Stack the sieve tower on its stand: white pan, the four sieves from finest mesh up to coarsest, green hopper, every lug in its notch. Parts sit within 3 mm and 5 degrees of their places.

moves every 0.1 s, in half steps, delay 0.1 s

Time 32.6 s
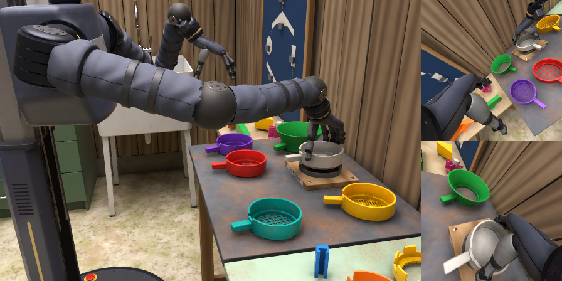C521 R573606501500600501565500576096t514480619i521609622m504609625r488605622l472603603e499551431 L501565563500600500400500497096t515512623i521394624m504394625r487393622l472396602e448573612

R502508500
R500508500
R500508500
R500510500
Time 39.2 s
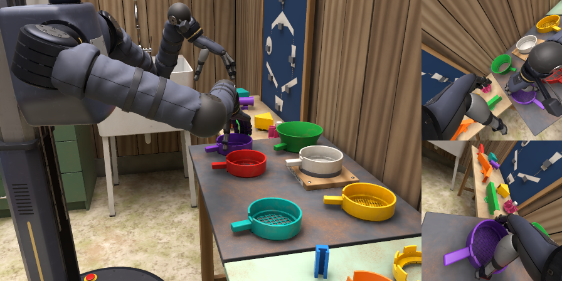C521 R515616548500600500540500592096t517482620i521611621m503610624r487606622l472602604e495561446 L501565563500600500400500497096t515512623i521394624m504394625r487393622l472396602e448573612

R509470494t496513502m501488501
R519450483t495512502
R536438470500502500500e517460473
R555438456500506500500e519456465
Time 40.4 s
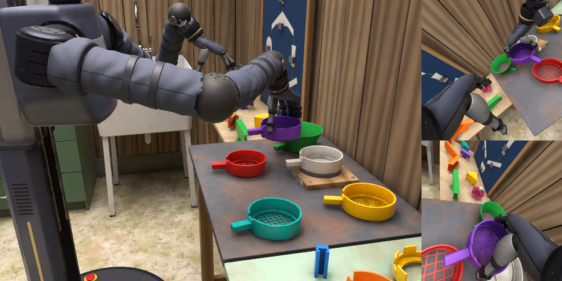C521 R550593519500600500554500584096t515482620i522610622m504609624r488606622l472602604e500547429 L501565563500600500400500497096t515512623i521394624m504394625r487393622l472396602e448573612

R579496436498508500500
R577502439
R565512447500502498500
R551520459500502498500
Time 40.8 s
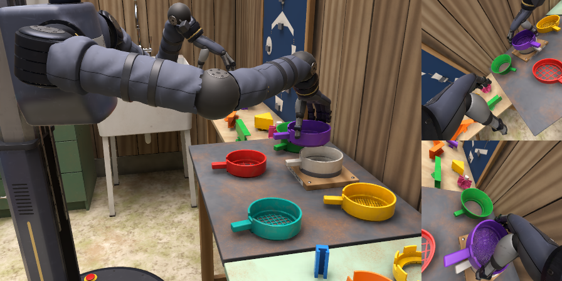C521 R567592506500600500558500582096t514482620i522610622m504609624r487606622l472602604e500545428 L501565563500600500400500497096t515512623i521394624m504394625r487393622l472396602e447573612

R532522471
R517518487
R505512497
R500506500t497509502
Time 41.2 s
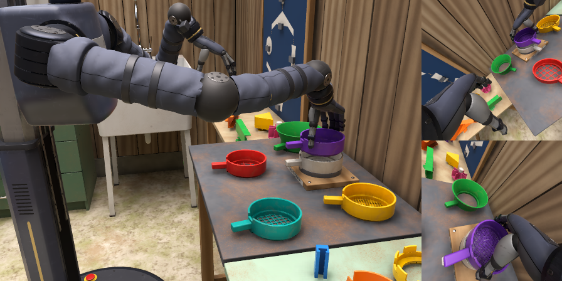C521 R573597501500600500558500581096t514482620i522610622m504609624r487606622l472602604e500546429 L501565563500600500400500497096t515512623i521394624m504394625r487393622l472396602e447573612

hold
hold
R500498500
R500500500500500502500
R502506502500498502500
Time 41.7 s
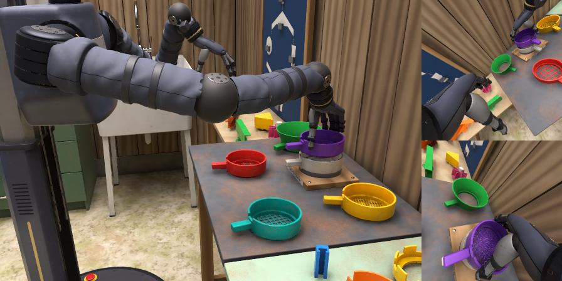C521 R573597501501600500559500581096t515481620i522609622m504609625r487606622l472602604e500547429 L501565563500600500400500497096t515512623i521394624m504394625r487393622l472396602e447573612

R502510502500496502500
R500510500500498502500
R500508500
R500508500
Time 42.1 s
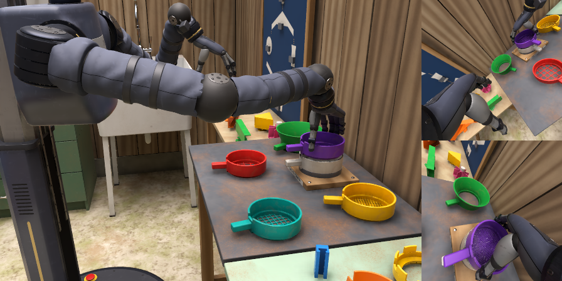C521 R573599501499600499557501582096t515481620i522609622m504609625r487606622l472602604e500547431 L501565563500600500400500497096t515512623i521394624m504394625r487393622l472396602e447573612

R500510500
R500510500
R500510500t498510502i498487504m501487502
hold
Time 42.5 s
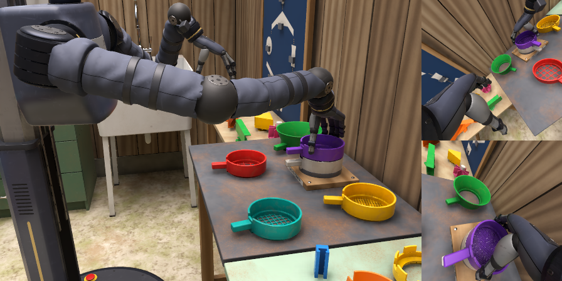C521 R573601501499600499557501582096t515481620i522609622m504609625r487606622l472602604e500548432 L501565563500600500400500497096t515512623i521394624m504394625r487393622l472396602e447573612

hold
hold
Rt502508503i499491503m501491502r501495501
Rt499503501i499497501m500497501r500499500l500501500
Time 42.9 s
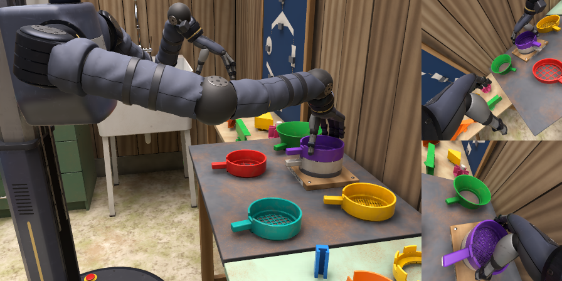C521 R573602501499600500557501582096t516481619i521609622m504608625r487605622l472602604e499549432 L501565563500600500400500497096t515512623i521394624m504394625r487393622l472396602e447573612

Rt499500500i500501500m500501500r500501500
Rt498499499i500502499m500502499r500503499l500502499
Rt496497498i500502498m500503497r500504498l500503499
Rt499496498i500503498m500504497r500504497l500503498
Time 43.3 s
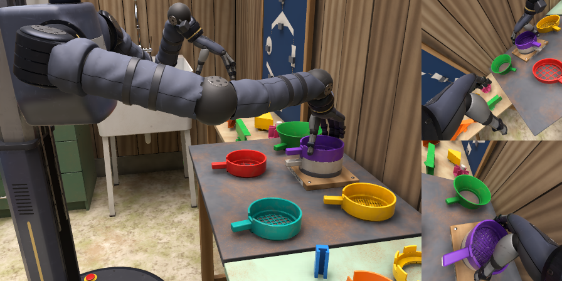C521 R573602501499600500557501582096t517479619i522612621m504610625r487607622l472603603e499549432 L501565563500600500400500497096t515512623i521394624m504394625r487393622l472396602e447573612

Rt499493495i500509494m500511492r500508494l500513490
Rt499496497i500507496m500509494r500509494
Rr500510494
Rt501501500l500504496
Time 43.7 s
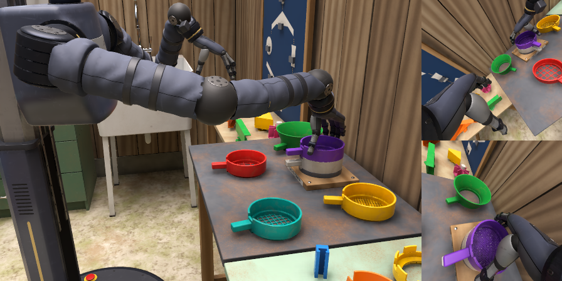C521 R573602501499600499557501582096t515472614i522619616m504619618r487615616l472613596e499549432 L501565563500600500400500497096t515512623i521394624m504394625r487393622l472396602e447573612

R500498500
R498488500t501501500
R501476496
R506460481500504500500
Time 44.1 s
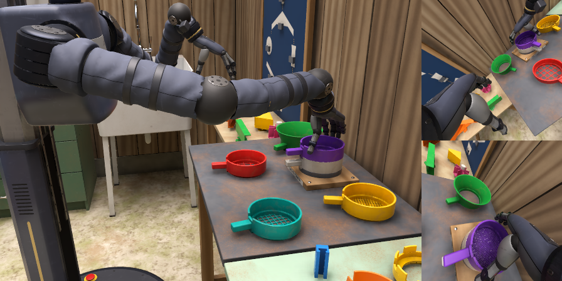C521 R573601501499600499557501582096t515473614i522620616m504621617r487621613l472615594e500548432 L501565563500600500400500497096t515512623i521394624m504394625r487393622l472396602e447573612

R513454462500510500500
R523466433500518500500e499478453
R529488414500524500500e494486446
R531504404500528500500
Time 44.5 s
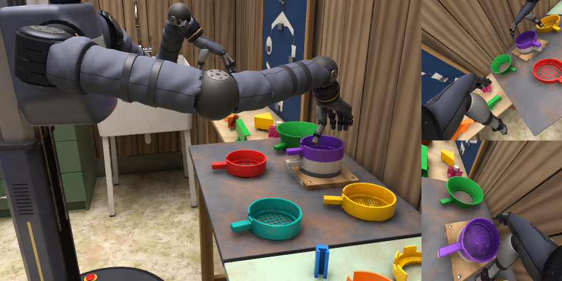C521 R576593493499600499563501578096t515474615i522620616m504621617r487621613l472615594e500544426 L501565563500600500400500497096t515512623i521394624m504394625r487393622l472396602e448573612

R532512404500530498500
R532522406500530498500
R529528410500528498500
R529538414500522500500
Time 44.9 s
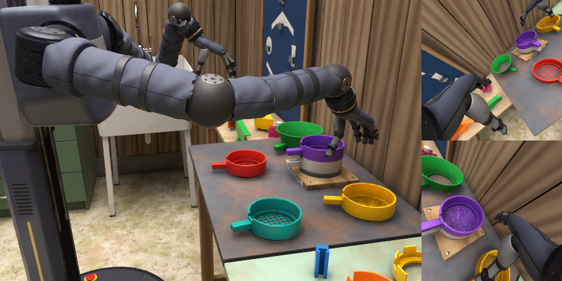C521 R583595473500600500578500562096t515474615i522620616m504621617r487621613l472615594e498545415 L501565563500600500400500497096t515512623i521394624m504394625r487393622l472396602e448573612

R528542420500518500500
R522544437
R514544458
R506536479
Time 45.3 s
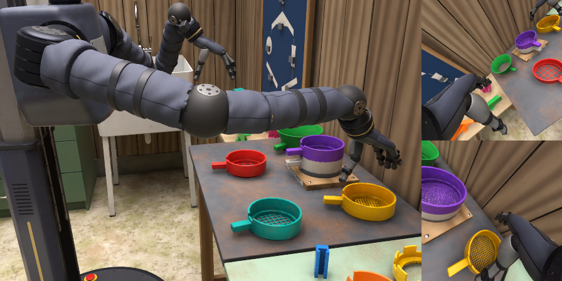C521 R588604456500600500586500551096t515474615i522620616m504621617r487621613l472615594e496549412 L501565563500600500400500497096t515512623i521394624m504394625r487393622l472396602e448573612

R502524490
R500510498
hold
hold
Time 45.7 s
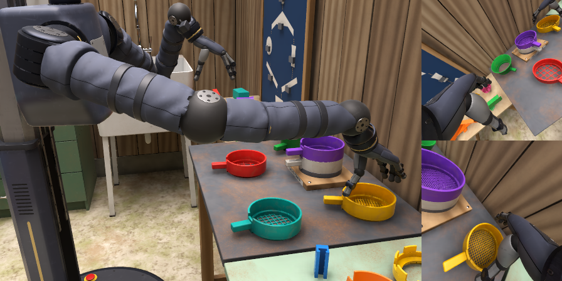C521 R589610453500600500586500552096t515474615i522620616m504621617r487621613l472615594e495551414 L501565563500600500400500497096t515512623i521394624m504394625r487393622l472396602e448573612

R500516500
R500532500
R500536502e498508512
R500526500
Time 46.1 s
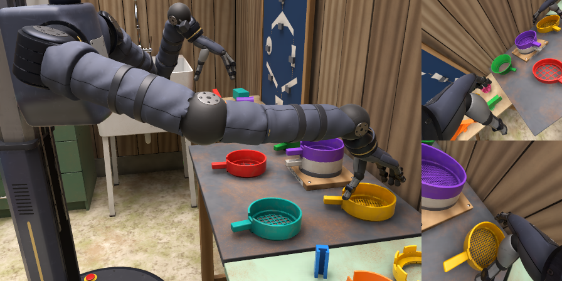C521 R589613453500600500586500552096t515474615i522620616m504621617r487621613l472615594e495553415 L501565563500600500400500497096t515512623i521394624m504394625r487393622l472396602e448573612

R500514498
R498506500
hold
hold
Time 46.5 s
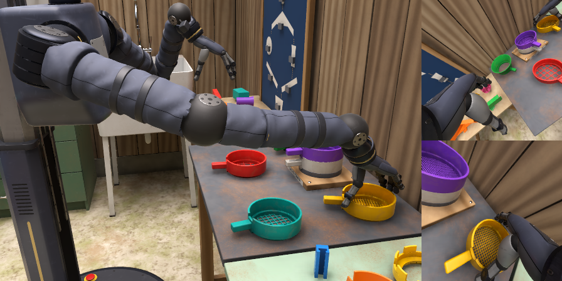C521 R589617453500600500586500552096t515474615i522620616m504621617r487621613l472615594e495553416 L501565563500600500400500497096t515512623i521394624m504394625r487393622l472396602e448573612

Rt500502502i499494504m500495503r500496503l499496503
Rt500505503i499493504m500494504l499495504
Ri500493504m500494503r500495503l499494505
Rt500503502i500493504m500495503r500495503l500492505
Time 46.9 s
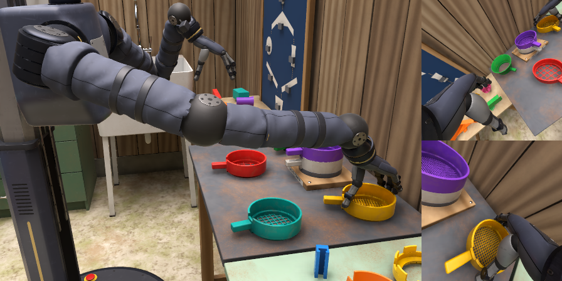C521 R589617453500600500586500552096t515478617i521614620m504615620r487617615l472607600e495553416 L501565563500600500400500497096t515512623i521394624m504394625r487393622l472396602e448573612

Rt500501501m500495503r500496503
Rt500496498i500500499m500496503r500496503
Rt500497498i500501499m500495503r500496503
Rm500495502r500495503l500501500
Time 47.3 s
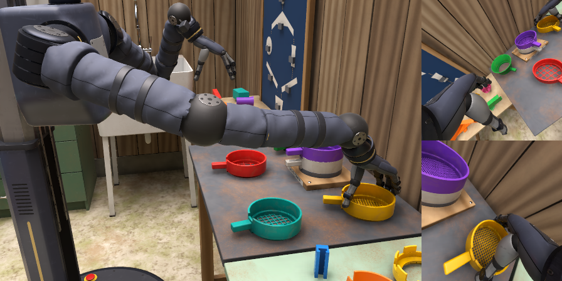C521 R589617453500600500586500552096t515476617i521612621m504611623r487612619l472602604e495553416 L501565563500600500400500497096t515512623i521394624m504394625r487393622l472396602e448573612

Rm500494502r500494502
Rt500508503i500496501m500498500l500502499
Rt500517506i500492503m500497500
Rt500522507i500489503m500494500
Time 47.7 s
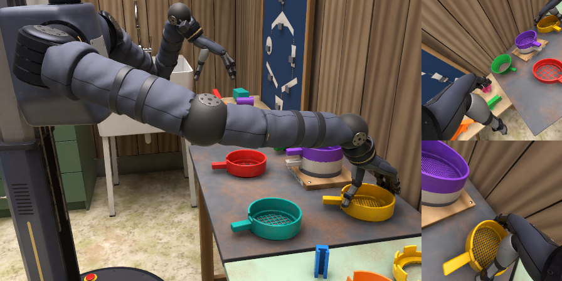C521 R589617453500600500586500552096t516478617i521611621m504609624r487606621l472603603e495553416 L501565563500600500400500497096t515512623i521394624m504394625r487393622l472396602e448573612

R500498500t499517505i500490503m500489501r500497501
R500492500t498513503i499488504m501487502r501496501
R502480500t497512502
R502454502t496512502
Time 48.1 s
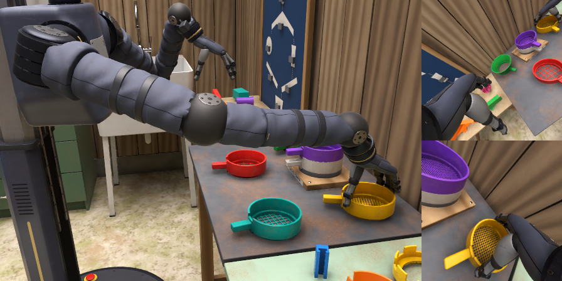C521 R589616453500600500586500552096t518484620i521612620m504612623r487608621l472604603e495553416 L501565563500600500400500497096t515512623i521394624m504394625r487393622l472396602e448573612

R497432507500496498500
R490416520500492500500t495511502i500487504
R487408536500486500500
R481412555500482500500
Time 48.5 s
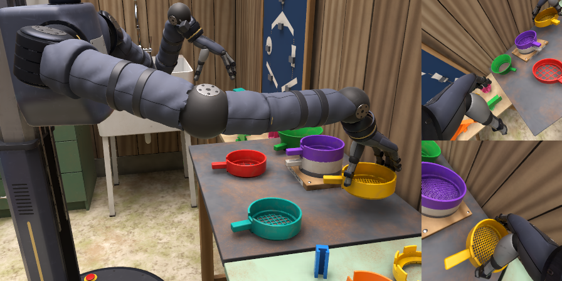C521 R588601456500600500583500555096t517484620i521612620m504612623r487608621l472604603e496548412 L501565563500600500400500497096t515512623i521394624m504394625r487393622l472396602e448573612

R476424571500480500500e511464508
R472440584500480502500t495510502m501486502r501495502
R469454590500480502500
R468468596500480500500
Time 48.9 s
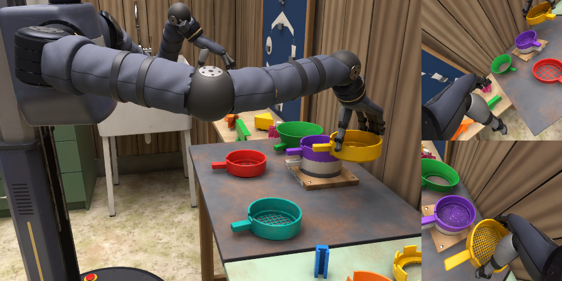C521 R583586472500600500575500567096t516483620i522611620m504611623r488608621l472604603e498541413 L501565563500600500400500497096t515512623i521394624m504394625r487393622l472396602e448573612

R467480598502482500500t496509501i499487504r500493502
R468494594502488500500
R469508586500492500500e507500538
R475520567e505500529
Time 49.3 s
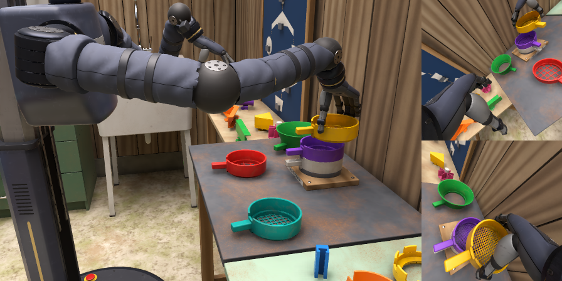C521 R576583492500600500567500575096t515482620i522610621m504610624r487607622l472604603e500540422 L501565563500600500400500497096t515512623i521394624m504394625r487393622l472396602e448573612

R483526548e500512522
R491526525e499514514
R496520509
R500508502t498509502m500486502r501493502
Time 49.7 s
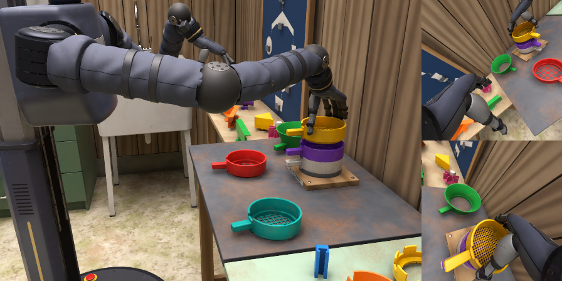C521 R573588501500600500566500575096t515482620i522610621m504610624r487607622l472604603e501542427 L501565563500600500400500497096t515512623i521394624m504394625r487393622l472396602e448573612

hold
hold
R500500500
R500504498500498500500
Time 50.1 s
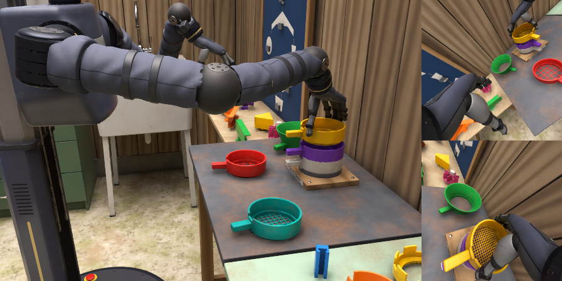C521 R573589501500600500566500575096t516482619i521610621m504610624r488606622l472604603e501542427 L501565563500600500400500497096t515512623i521394624m504394625r487393622l472396602e448573612

R500508498500496500500
R500510498500496500500
R500510500
R500510500
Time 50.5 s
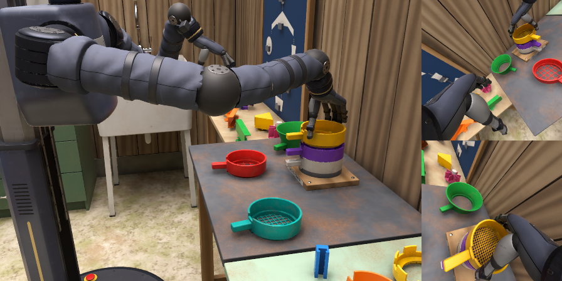C521 R573591501500600500564500577096t516482619i521610621m504610624r488606622l472604603e500543428 L501565563500600500400500497096t515512623i521394624m504394625r487393622l472396602e448573612

R500510500
R500510498
R500510500
R500506500
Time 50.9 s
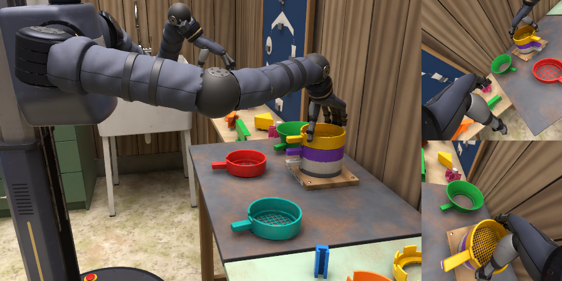C521 R573593501500600500564500577096t516482619i521610621m504610624r488606622l472604603e500544428 L501565563500600500400500497096t515512623i521394624m504394625r487393622l472396602e448573612

R500502500
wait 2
Rt498506502i500493502m500493501r500497501
Rt500501500i500499500m500499500r500499500
Rt500499499i500501499m500501499r500501499l500501499
Rt500498498i500503498m500503498r500503498l500503498
Rt500497499i500504498m500504498r500504498l500504497
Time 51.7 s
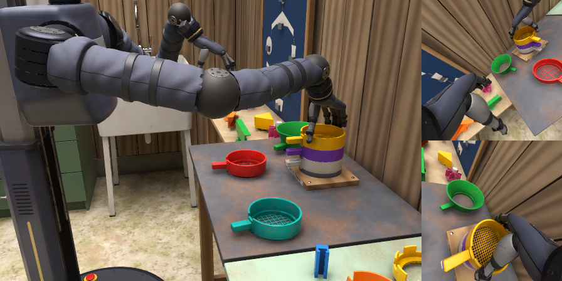C521 R573594501500600500564500577096t517480619i521611620m504611623r487607622l472604603e500544428 L501565563500600500400500497096t515512623i521394624m504394625r487393622l472396602e448573612

Rt505493496i500508495m500509494r500510494l500509494
Rt499494496m500508494r500512493l499513490
Rt495498498i500504498
Rt496500500
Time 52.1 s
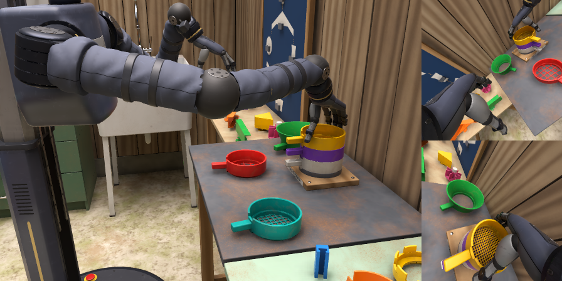C521 R573594501500600500564500577096t519473615i521618616m504619618r487616616l472611597e500545428 L501565563500600500400500497096t515512623i521394624m504394625r487393622l472396602e448573612

hold
R500494500t501500500
R500480500i500501499
R497458495
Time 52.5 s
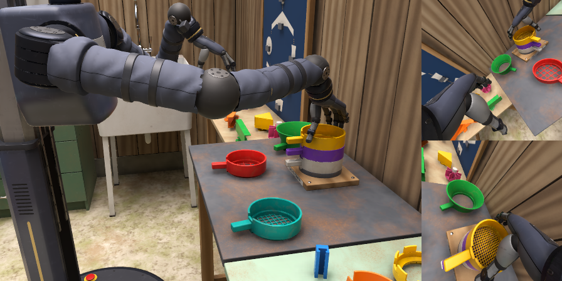C521 R573593501500600500564500577096t515473615i521619616m504621616r487621613l472617593e500544428 L501565563500600500400500497096t515512623i521394624m504394625r487393622l472396602e448573612

R488434486
R474432465500498502500r500500499
R457450437500496502500e484480415
R445482416500494500500e471496395
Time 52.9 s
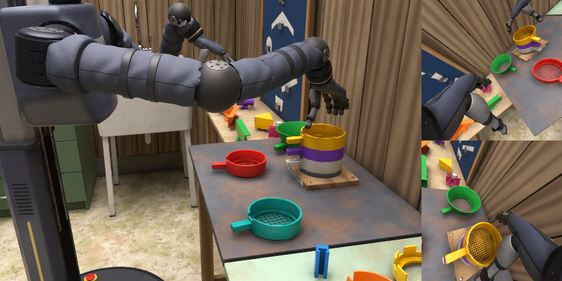C521 R571582498500600500564500577096t515473615i522620615m504621616r487621613l472617593e500540422 L501565563500600500400500497096t515512623i521394624m504394625r487393622l472396602e448573612

R440508409502494500500e461510393
R440528409500492502500
R442538411500492502500
R443542414500492502500
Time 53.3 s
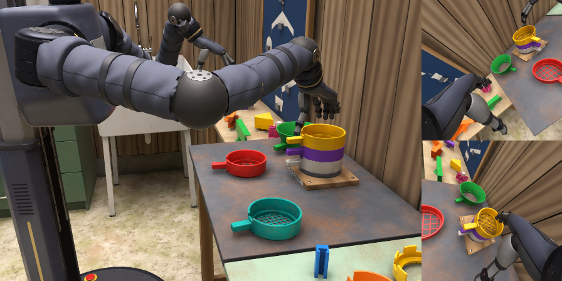C521 R559581479500600500560500580096t515473615i522620615m504621616r487621612l472617593e492541400 L501565563500600500400500497096t515512623i521394624m504394625r487393622l472396602e448573611

R443548416500494502500
R442552418500494500500
R444554418500494500500
R446556419500494502500e432506438
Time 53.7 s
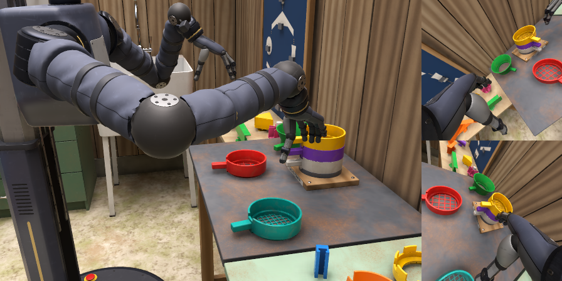C521 R545593459501600500556500583096t515473615i522620615m504621616r487621612l472617593e475546380 L501565563500600500400500497096t515512623i521394624m504394625r487393622l472396602e448573612

R448558421500496502500e433500445
R453556428
R459548439
R470538456
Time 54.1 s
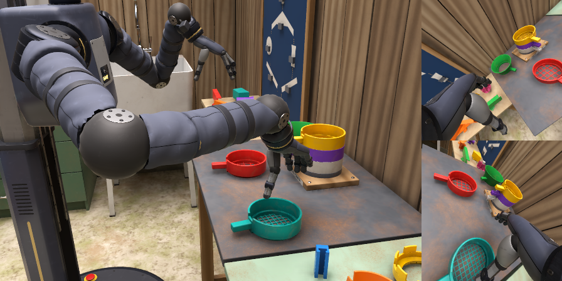C521 R534605443500600500554500584096t515473615i522620615m504621616r487621612l472617593e462547369 L501565563500600500400500497096t515512623i521394624m504394625r487393622l472396602e448573612

R481528472
R490518486
hold
hold
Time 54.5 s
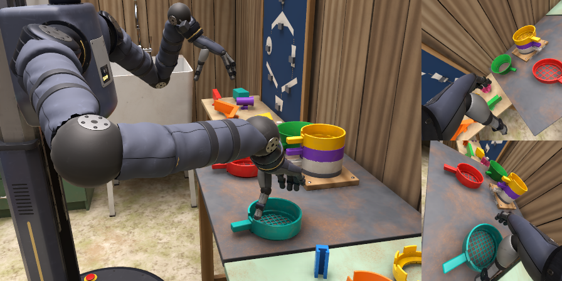C521 R531610437500600500554500584096t515473615i522620615m504621616r487621612l472617593e459547368 L501565563500600500400500497096t515512623i521394624m504394625r487393622l472396602e448573612

hold
R500516500
R498532500
R498536500
